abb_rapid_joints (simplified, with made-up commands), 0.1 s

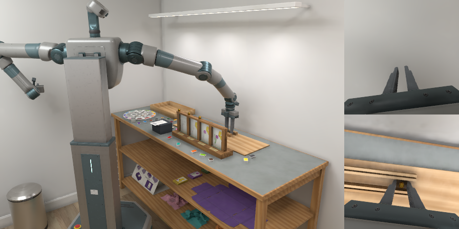R joints 41 72 -89 45 -64 49 9, 371 -819 29, 0 0 -100, -72 -69 1, 36. L joints 16 98 -92 128 121 96 146, 361 651 359, 87 49 4, 50 -87 -1, 22. Torso joints 908. Base. Camera -1623 -721 774, 94 15 -30, 15 -99 -2
T_ROB_R: MoveAbsJ [41.3,72.0,-88.9,45.2,-64.3,48.5,9.4], v10, fine, tool0;
T_ROB_R: g_MoveTo 36.5;
T_ROB_L: MoveAbsJ [15.5,97.7,-91.8,128.5,120.7,96.2,146.3], v10, fine, tool0;
T_ROB_L: g_MoveTo 21.7;
Set_torso [908.1];
Set_base [0.0,0.0,0.0];

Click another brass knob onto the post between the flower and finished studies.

T_ROB_R: MoveAbsJ [40.6,71.0,-88.7,43.6,-63.6,48.4,8.4], v80, fine, tool0;
